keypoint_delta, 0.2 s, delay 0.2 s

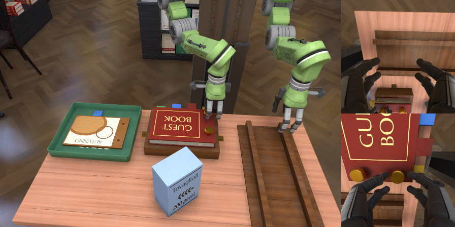R 158 669 705, 0 100 0, 3 0 100, 40, tips 18 -28 147, 18 28 146, -18 28 146, -18 -28 146. L 394 626 617, -1 100 1, -8 0 -100, 79, tips 18 48 146, 18 -48 146, -18 -48 147, -18 48 146. Base. Camera 1609, 0 69 72, 100 0 0

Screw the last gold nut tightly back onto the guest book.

R503502506513500530488499469t500514500i500487500m500488500r500512500 L500500500500500496500500505t500500500i500500500m500500500r500500500 B500500500
